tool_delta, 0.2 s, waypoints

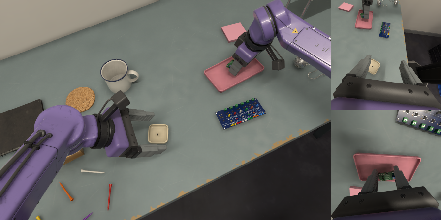R 189 609 480, -15 98 15, -72 0 -70, 44. L -71 509 215, 69 68 25, 34 0 -94, 80. Camera 1448, -7 88 47, 100 8 0

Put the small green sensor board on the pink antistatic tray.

R500500504500500500490 L500500500
